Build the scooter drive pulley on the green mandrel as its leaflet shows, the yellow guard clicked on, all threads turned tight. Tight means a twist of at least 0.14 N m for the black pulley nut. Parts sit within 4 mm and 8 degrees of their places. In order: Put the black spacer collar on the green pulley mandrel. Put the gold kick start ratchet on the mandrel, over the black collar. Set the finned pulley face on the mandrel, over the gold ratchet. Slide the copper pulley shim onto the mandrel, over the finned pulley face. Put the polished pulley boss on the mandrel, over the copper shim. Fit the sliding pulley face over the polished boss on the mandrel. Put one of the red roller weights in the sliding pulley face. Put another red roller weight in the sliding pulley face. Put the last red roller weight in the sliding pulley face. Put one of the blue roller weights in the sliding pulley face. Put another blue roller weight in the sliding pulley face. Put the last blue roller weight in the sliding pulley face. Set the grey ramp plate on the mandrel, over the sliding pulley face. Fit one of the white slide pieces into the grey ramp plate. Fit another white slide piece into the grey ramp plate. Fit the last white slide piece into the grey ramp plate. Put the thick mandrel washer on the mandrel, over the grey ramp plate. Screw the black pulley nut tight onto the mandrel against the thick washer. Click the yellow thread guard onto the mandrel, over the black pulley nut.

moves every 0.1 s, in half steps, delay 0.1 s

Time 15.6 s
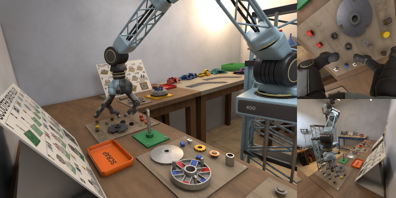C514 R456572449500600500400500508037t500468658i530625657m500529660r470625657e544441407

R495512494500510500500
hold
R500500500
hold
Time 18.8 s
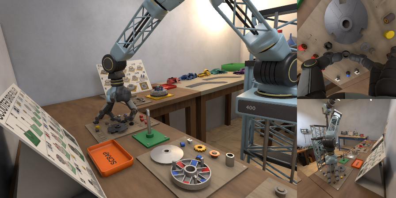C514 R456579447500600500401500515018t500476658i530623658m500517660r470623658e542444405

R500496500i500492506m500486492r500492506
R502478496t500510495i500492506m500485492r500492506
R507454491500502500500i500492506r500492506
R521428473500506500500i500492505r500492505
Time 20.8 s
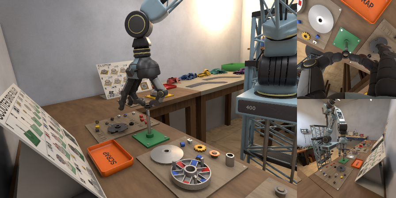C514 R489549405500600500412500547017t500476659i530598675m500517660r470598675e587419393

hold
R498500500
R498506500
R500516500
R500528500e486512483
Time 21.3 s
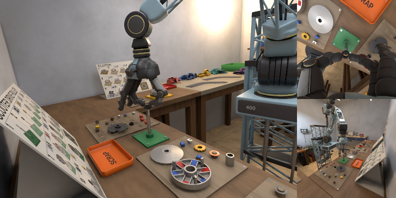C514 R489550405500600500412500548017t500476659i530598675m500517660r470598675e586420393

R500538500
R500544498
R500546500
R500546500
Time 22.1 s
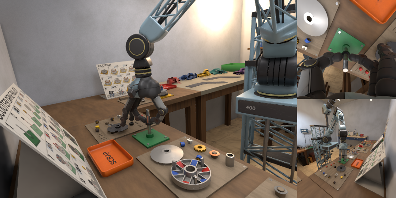C514 R489568405500600500412500547016t500477658i530598675m500517660r470598675e576427387

R500536500
R502524500
hold
hold
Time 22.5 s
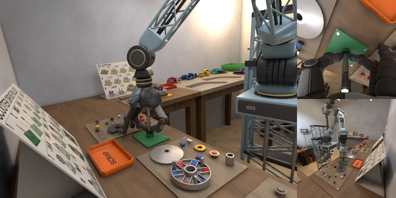C514 R489575405500600500412500547016t500477658i530598675m500517660r470598675e573429386

R500498500
R500500500
Re498494516
Re497488528
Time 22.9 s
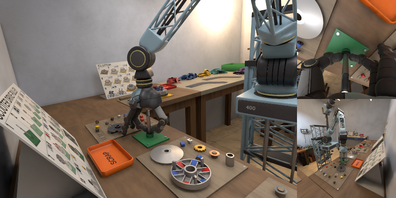C514 R489575405500600500412500547016t500477658i530598675m500517660r470598675e573428387

Re496488533
Re495488531
Re495490531
Re495490531
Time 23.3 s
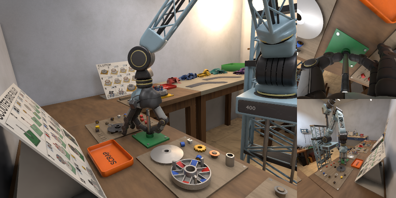C514 R489574405500600500412500548016t500477658i530598675m500517660r470598675e572426393

Rt500506497m500491496e497492528
Rt500501500m500498500
Rt500499500m500501500e500496514
R502498498
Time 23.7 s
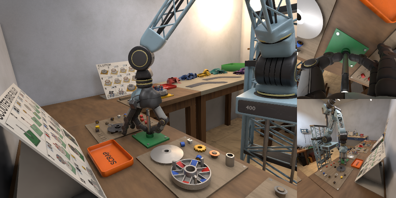C514 R489574405500600500412500548016t500477658i530598675m500517660r470598675e572425398

R500490500t500498500m500502500
R500474500t500497500i500509495m500504500r500509495
R500452500t500494500i500515491m500508500r500515491
R500422500t500492500i500519487m500510500r500519487
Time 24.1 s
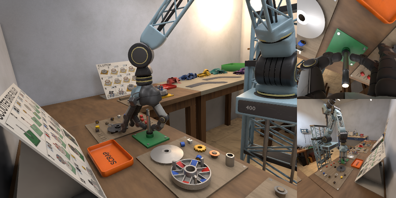C514 R489569405500600500412500548023t500474658i530605671m500521660r470605671e575423399

R504402498500504500500t500490500i500517488m500511500r500517488
R511390493500516500500t500491501i500512490m500510500r500512490
R522402485500532498500t500494500i500507494r500507494
R535434474500550498500i500504497r500504497
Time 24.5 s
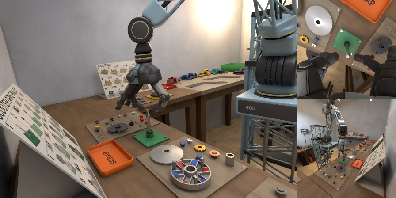C514 R492548404500600499418500558045t500465658i530622659m500533660r470622659e588415405

R545466467500564498500
R552488464500572498500i500501499r500501499
R552498464502572498500
R550506464502572500500
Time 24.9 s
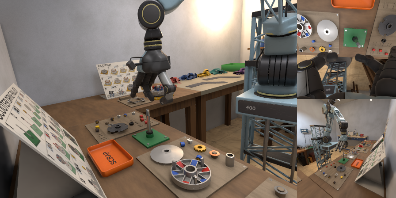C514 R502543397500600500456500590047t500464658i530624657m500534660r470624657e599412406

R550512464500572500500
R552516466500572500500
R552522464500574498500
R552530464500572498500
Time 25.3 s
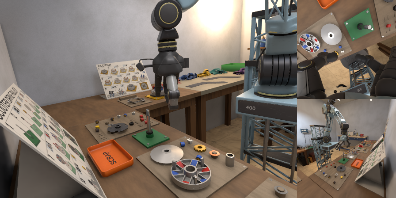C514 R513547389500600500508500600047t500463658i530624657m500534660r470625657e605411406

R547534469500566500500e515498494
R545536469500564500500e508498497
R545546469500566500500e501500492
R549558468500566500500e496506480
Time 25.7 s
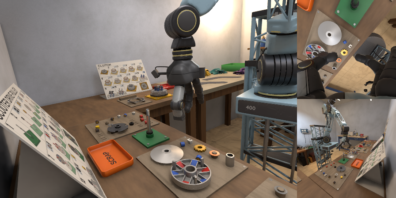C514 R523555382500600500555500584047t500463658i530625657m500534660r470625657e608411404

R545574471500560500500e488514461
R537586474500552500500
R524580483500534500500
R513564492498516500500
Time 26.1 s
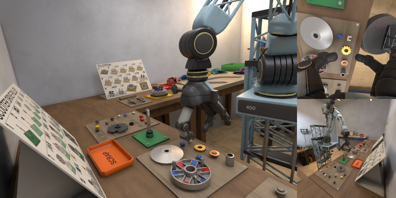C514 R531572377500600501581499558047t500463658i530625657m500534660r470625657e604415392

R504534500
R500512502
R500500500500500500500
hold
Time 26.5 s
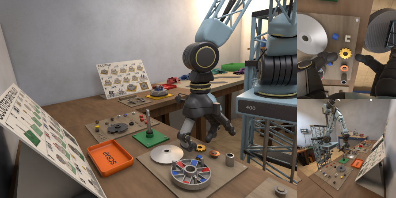C514 R531577377500600500583500556047t500463658i530625657m500534660r470625657e601417390

hold
R498504500m500499500
R496508500t500504500m500495500
R498510498
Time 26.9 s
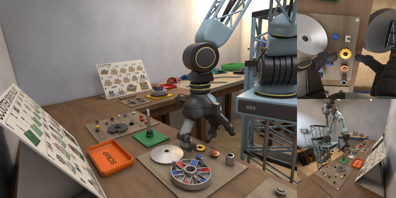C514 R531578377500600500583500556046t500464658i530625657m500533660r470625657e601417389

R500508500m500495500
Rt500503500m500495500
R500504500t500506500m500495500
Rm500495500
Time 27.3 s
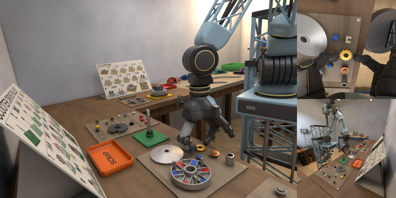C514 R531579376500600500583500556035t500468658i530625657m500527660r470625657e600418388

Rm500495500
Rt500503499m500495500
Rt500500499m500498499
Rt500502498i500496503m500496498r500496503
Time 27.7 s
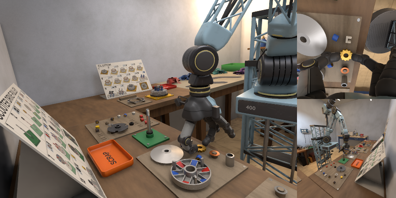C514 R531579376500600500583500556029t500471658i530625657m500523660r470625657e600418388

Ri500494505r500494505
Rt500504498i500494505m500495498r500494505
R500496500i500495504m500494498r500495504
R496478502t500505498i500494505m500493497r500494505
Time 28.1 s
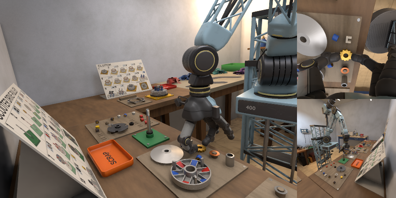C514 R531579376500600500583500556028t500471658i530618662m500523660r470618662e600418388

R493456507i500494505m500492497r500494505
R476430519500498500500t500506498i500493505m500491497r500493505
R459412529500496500500t500507497i500494504m500491496r500493504
R440406541500496500500t500507497i500495503m500490496r500495503
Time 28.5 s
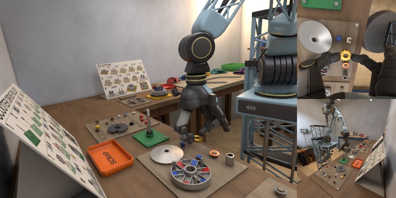C514 R526565380500600499582500557026t500472658i530611668m500522660r470610668e605413397

R429410550500496500500t500508497i500494503m500489495r500494503
R418418558502494500500i500494504m500488495r500494503
R412426560502494500500t500509496i500494504m500487494r500494504
R407438565500494500500t500510496i500494503m500486494r500495503
